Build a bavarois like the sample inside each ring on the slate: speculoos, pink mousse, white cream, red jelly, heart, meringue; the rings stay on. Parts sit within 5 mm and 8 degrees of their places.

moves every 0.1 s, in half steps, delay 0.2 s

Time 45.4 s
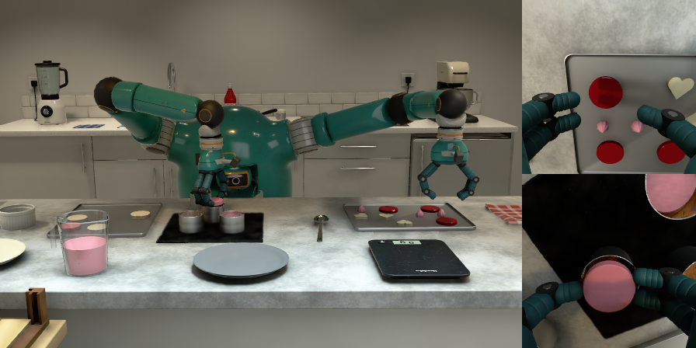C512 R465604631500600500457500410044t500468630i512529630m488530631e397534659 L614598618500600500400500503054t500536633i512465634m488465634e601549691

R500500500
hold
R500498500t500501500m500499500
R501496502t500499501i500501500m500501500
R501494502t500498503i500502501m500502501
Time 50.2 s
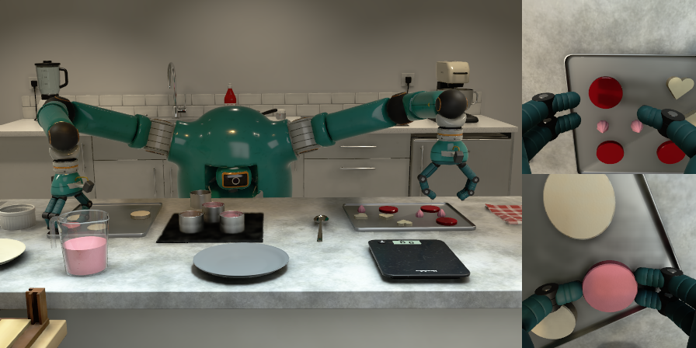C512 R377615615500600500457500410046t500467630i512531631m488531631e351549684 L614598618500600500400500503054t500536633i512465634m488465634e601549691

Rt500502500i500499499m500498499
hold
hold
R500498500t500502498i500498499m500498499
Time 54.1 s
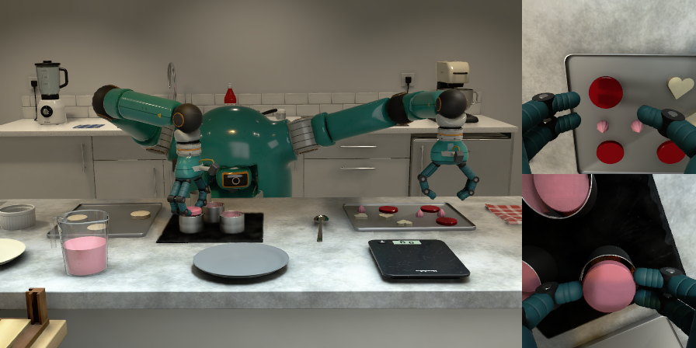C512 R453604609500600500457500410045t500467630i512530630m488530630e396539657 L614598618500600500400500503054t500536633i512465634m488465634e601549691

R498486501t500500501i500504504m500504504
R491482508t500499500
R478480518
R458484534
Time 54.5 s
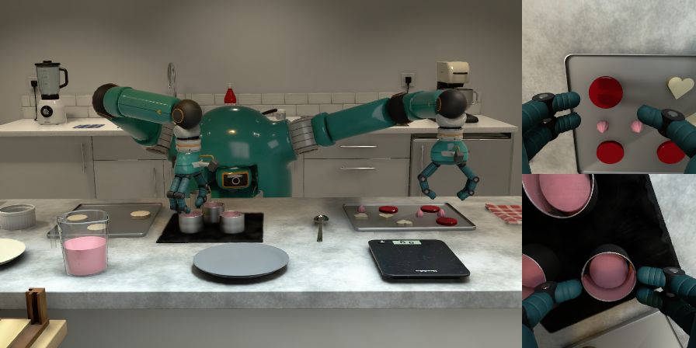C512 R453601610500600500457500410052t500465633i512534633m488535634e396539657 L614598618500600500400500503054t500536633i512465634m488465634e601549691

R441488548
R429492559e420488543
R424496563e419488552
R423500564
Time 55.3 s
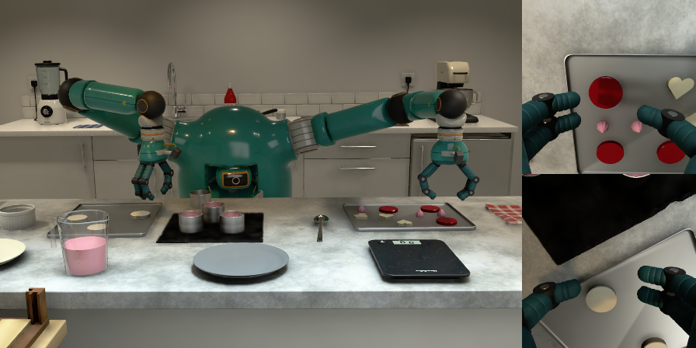C512 R426598632500600499457499410054t500464633i512535635m488535635e367535674 L614598618500600500400500503054t500536633i512465634m488465634e601549691

R465532530
R481530515
R493522505
R498512501
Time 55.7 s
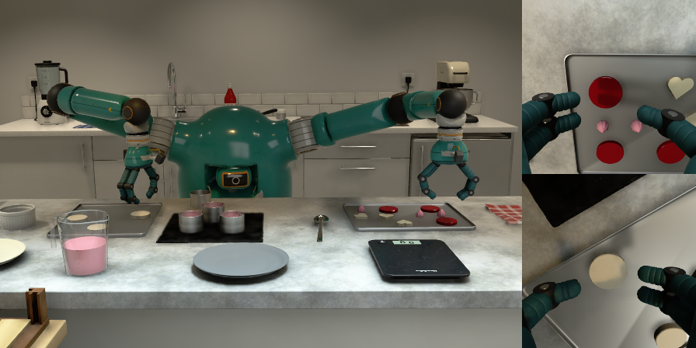C512 R416603641500600500457500410054t500464633i512535635m488535635e356539684 L614598618500600500400500503054t500536633i512465634m488465634e601549691

hold
hold
R500514500
R500528500e500502497
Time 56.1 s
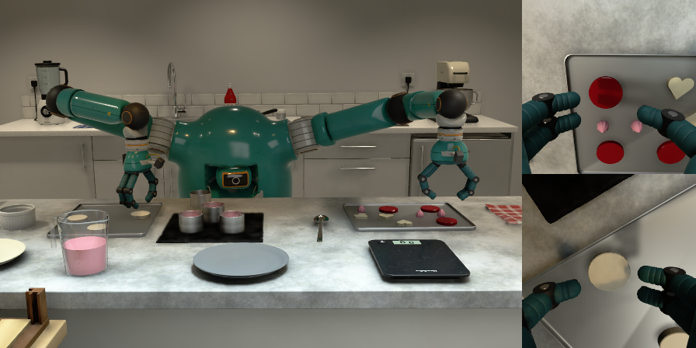C512 R416606641500600500457500410054t500464633i512535635m488535635e355540684 L614598618500600500400500503054t500536633i512465634m488465634e601549691

R498534501
R498532501
R501528502
R500518500
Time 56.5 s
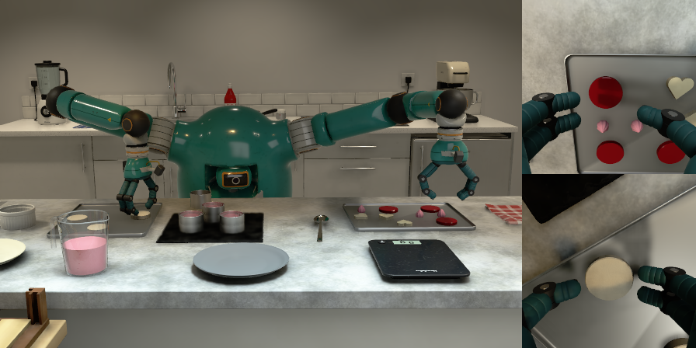C512 R415611641500600500457500410054t500464633i512535635m488535635e355541684 L614598618500600500400500503054t500536633i512465634m488465634e601549691

R500508500
hold
R500506500t500501500
hold
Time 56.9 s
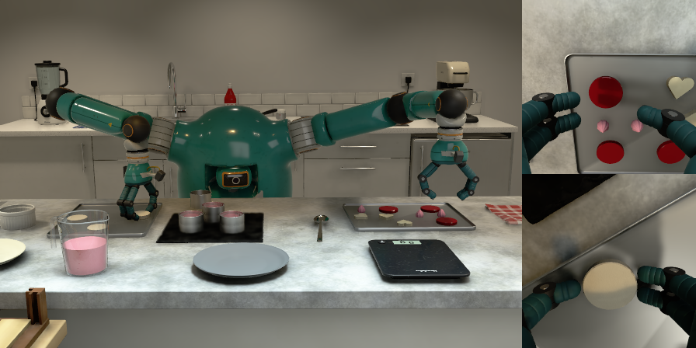C512 R416614641500600499457499410053t500465633i512535634m488535634e355542683 L614598618500600500400500503054t500536633i512465634m488465634e601549691

Rt500504498i500496497m500496497
Rt500505497i500495496m500495496
Rm500495497
Rt500499501i500496499m500501500
Rt500498502i500501500m500500501
Rt500500502i500501500m500499500
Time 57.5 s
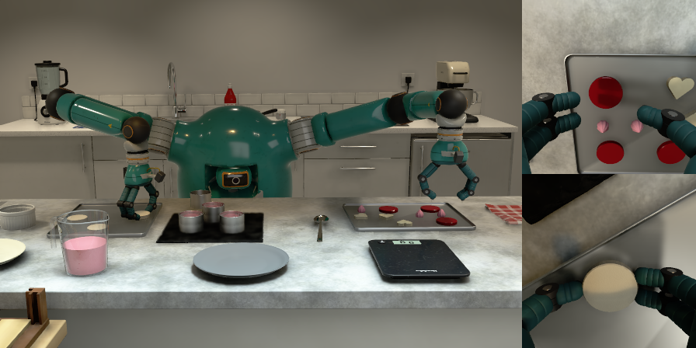C512 R416615641500600500457500410046t500467630i512530631m488532631e355543683 L614598618500600500400500503054t500536633i512465634m488465634e601549691

Rt500501501i500500499m500497499
Rt500501499i500498499
Rt500501499m500498499
R500500500t500502498
R500494500
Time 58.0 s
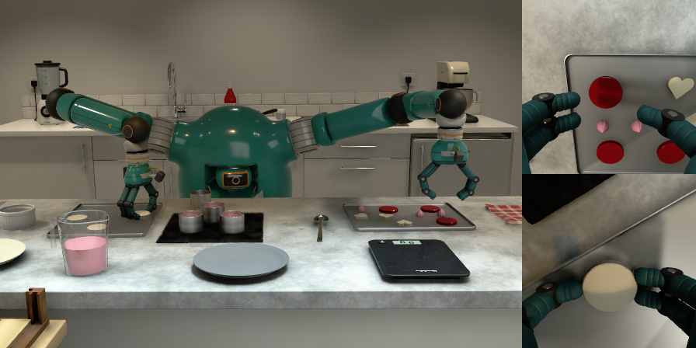C512 R416615641500600500457500410046t500467631i512531630m488531631e355542683 L614597618500600500400500503054t500536633i512465634m488465634e601549691

R502478499
R507462495
R525444487
R546434478t500501500e539468475
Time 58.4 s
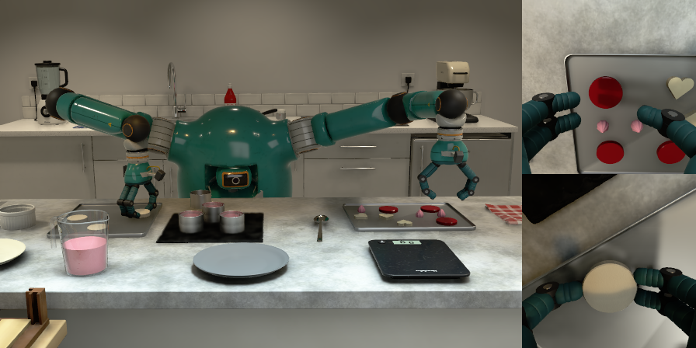C512 R416613641500600500457500410045t500468630i512530630m488531631e355542683 L614598618500600500400500503054t500536633i512465634m488465634e601549691

R568444465t500502499i500497499m500496499e561464458
R584462456
R593482452
R595494451i500498500m500498500
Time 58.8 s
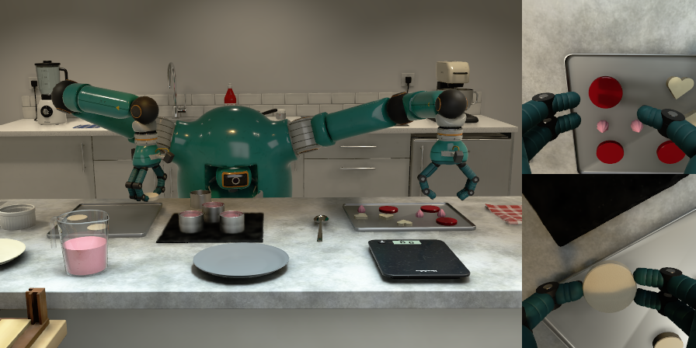C512 R425600636500600500457500410045t500468630i512530630m488530631e363536678 L614597618500600500400500503054t500536633i512465634m488465634e601549691

R593498452e590496447
R595500451e591496456
R595500451499500498500
R595502451
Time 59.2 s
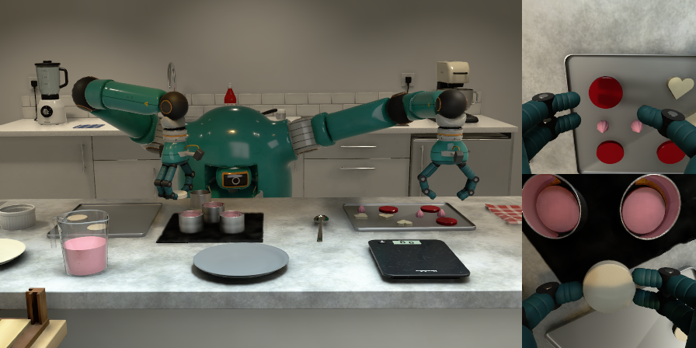C512 R448598624499600500457500410043t500468629i512528630m488529631e388534662 L614597618500600500400500503054t500536633i512465634m488465634e601549691

R591504452
R584508456
R571514462e583520483
R555520471e566518490
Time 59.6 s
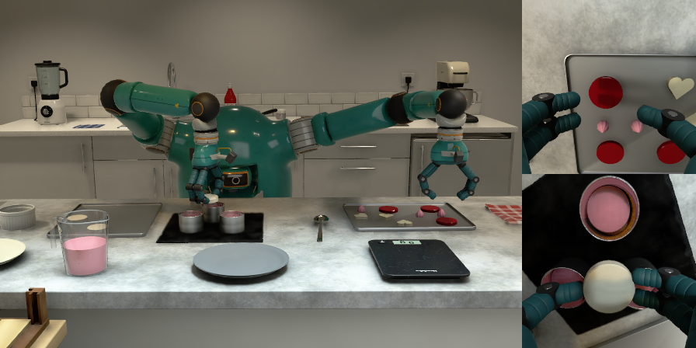C512 R466598615500600501457500410043t500468629i512528630m488529631e404537656 L614598618500600500400500503054t500536633i512465634m488465634e601549691

R532524483
R513524491
R504512495
R502504499
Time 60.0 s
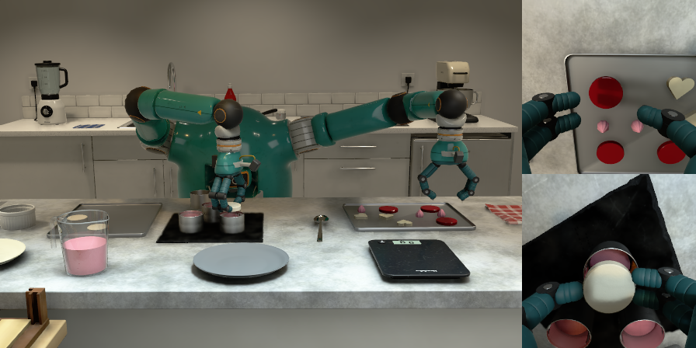C512 R478602608500600501457500410043t500468629i512528630m488529631e419541653 L614598618500600500400500503054t500536633i512465634m488465634e601549691

hold
hold
R500498500t500502500
R500496500t500501500m500499500
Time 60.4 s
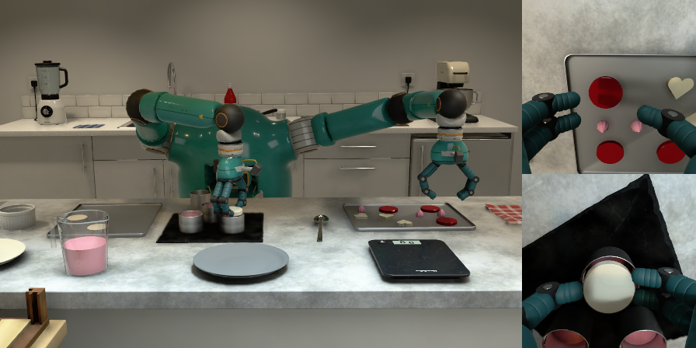C512 R479604608500600500457500410043t500468629i512528630m488529631e419542653 L614597618500600500400500503054t500536633i512465634m488465634e601549691

R501494502t500499500i500501500m500501500
R501490502t500497500i500502500m500502500
R500488500t500496501i500504501m500504501
R497486500t500496503i500505503m500505503
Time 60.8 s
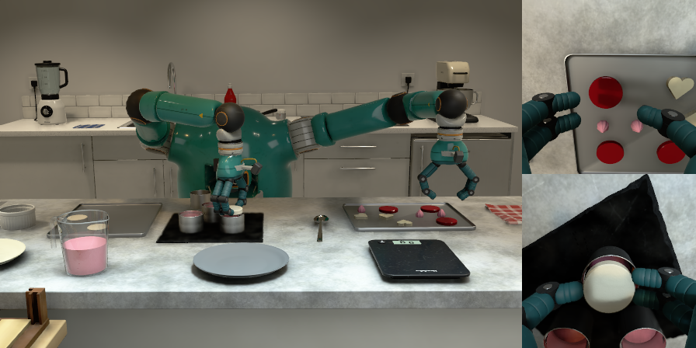C512 R479603608500600500457500410045t500467629i512529630m488530631e419542653 L614598618500600500400500503054t500536633i512465634m488465634e601549691

R485482503i500505504
R467480508
R437484515t500500501m500501501
R412490520500498500500t500501501e411478516
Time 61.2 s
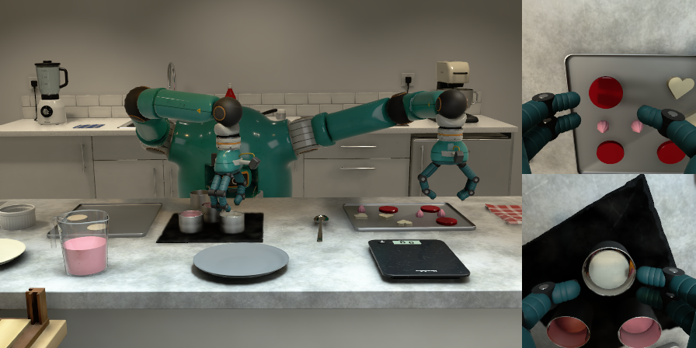C512 R475599609500600500457500410054t500463632i512534634m488535634e415540654 L614598618500600500400500503054t500536633i512465634m488465634e601549691

R397494523500494500500e400480524
R393496525500494500500e399488529
R392500527503494500500e401496533
R393498525503494500500
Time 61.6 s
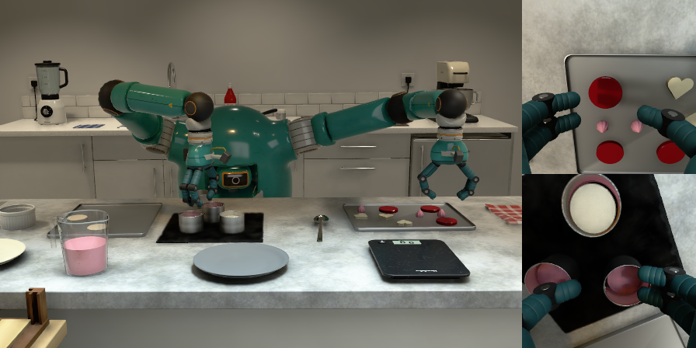C512 R454598614500600499459499409053t500464633i512535634m488535634e394536659 L614598618500600500400500503054t500536633i512465634m488465634e601549691

R391500525501494502500
R391502525501494502500
R393500525500494500500e418506554
R392500527500494500500
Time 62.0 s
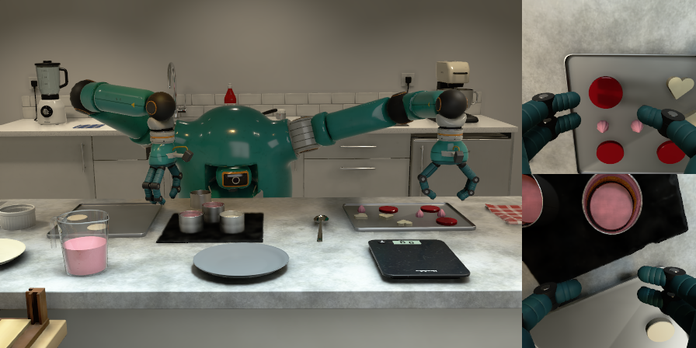C512 R433597619500600500463500407053t500465633i512535634m488535634e378536665 L614598618500600500400500503054t500536633i512465634m488465634e601549691

R392498527501494502500
R392500524501494502500
R392502524501494502500
R393502525501494502500
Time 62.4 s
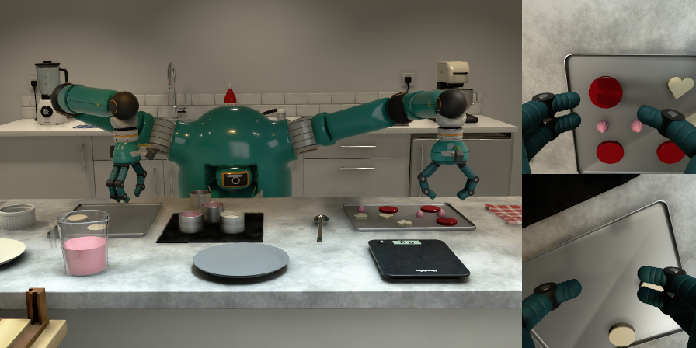C512 R410597625500600500468500405053t500465633i512535634m488535634e361539678 L614597618500600500400500503054t500536633i512465634m488465634e601549691

R395504524500494500500e452518565
R401510523500494500500e460516562
R419522520501494502500
R441532514501496502500
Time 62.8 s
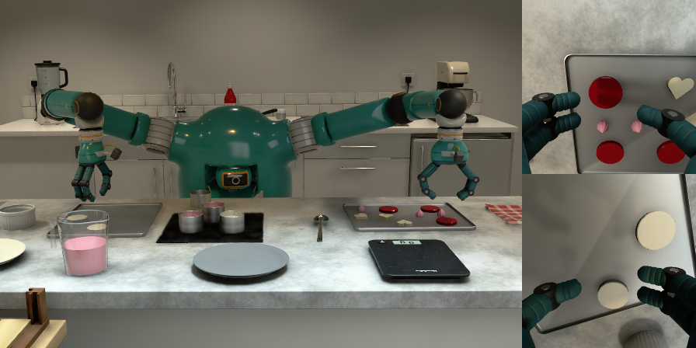C512 R387598630501600500472500404053t500465633i512535634m488535634e349544692 L614598618500600500400500503054t500536633i512465634m488465634e601549691

R467534508501496502500
R487528502498496501500
R497514500
R500504500
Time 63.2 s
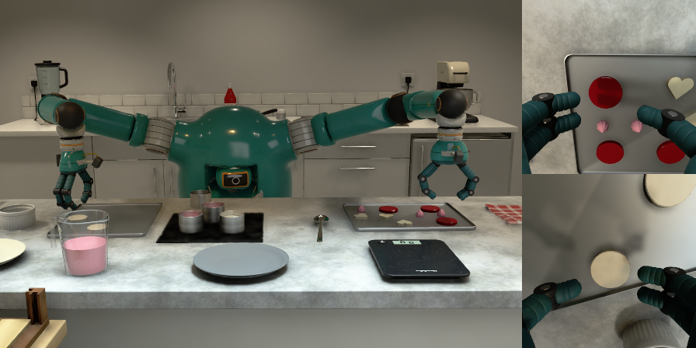C512 R376605633500600500476500403053t500465633i512535634m488535634e343548700 L614597618500600500400500503054t500536633i512465634m488465634e601549691

hold
hold
R502514499
R502528499
R500534500
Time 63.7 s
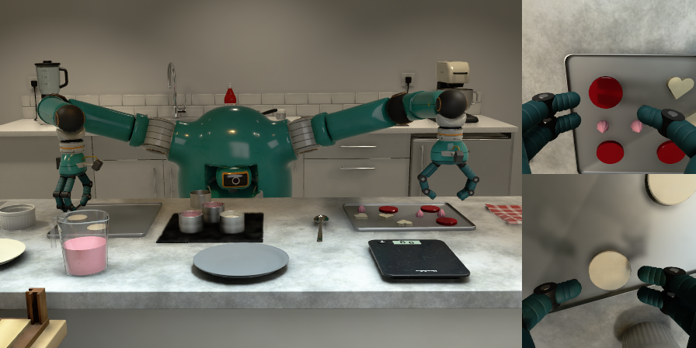C512 R376606633500600500476500403053t500465633i512535634m488535634e343548700 L614597618500600500400500503054t500536633i512465634m488465634e601549691

R500532500
R500526500
R502516499
R500508500
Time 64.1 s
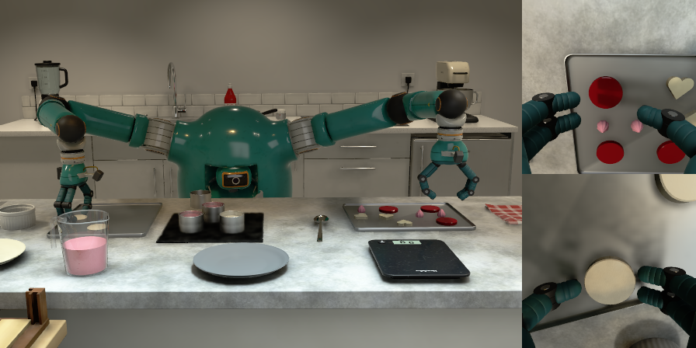C512 R376613633500600500476500403053t500465633i512535634m488535634e343549700 L614598618500600500400500503054t500536633i512465634m488465634e601549691

R500506500t500499501
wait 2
Rt500505497i500495496m500494496
hold
Ri500495497
R500500500500500500500t500498502i500501500m500501500
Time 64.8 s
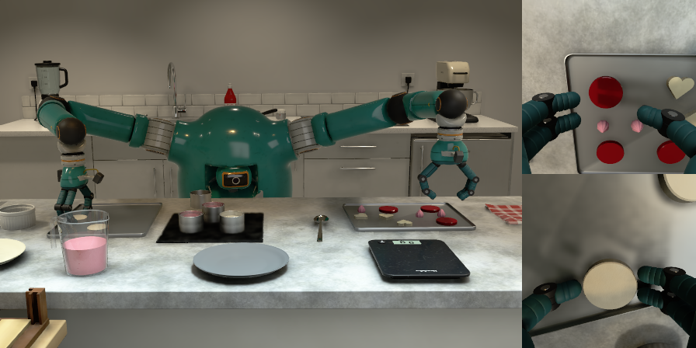C512 R376614633500600500476500403051t500465632i512534633m488534634e343549700 L614598618500600500400500503054t500536633i512465634m488465634e601549691

Rt500499502i500500501m500500501
Rt500500502
Rt500501500i500498499m500498499
hold
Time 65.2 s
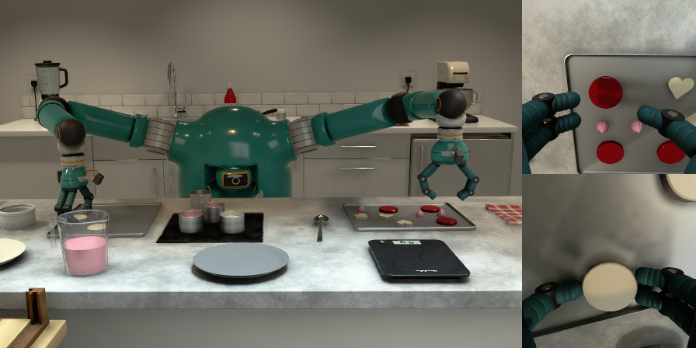C512 R376615633500600500476500403048t500467631i512532631m488532631e343550700 L614598618500600500400500503054t500536633i512465634m488465634e601549691

hold
R500498500t500502498m500498499
R502488499
R503472498
